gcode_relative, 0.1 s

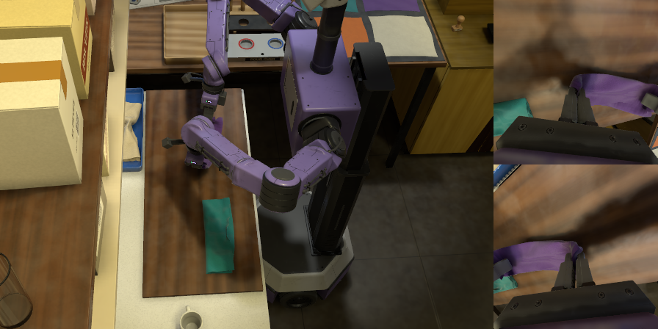R 382 -24 60, 12 19 -97, -24 -95 -22, 10. L 424 148 60, 2 -21 -98, -26 -94 20, 5. Base. Camera 453 1222 1540, -10 -58 -81, -99 9 6

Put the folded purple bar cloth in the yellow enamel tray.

T1 G91 G1 X11.4 Y-8.9 Z4.5 A0.0 B-2.4 C0.9 S7.5
T2 G91 G1 X9.4 Y-8.3 Z4.6 A-0.3 B-2.2 C0.6 S5.1
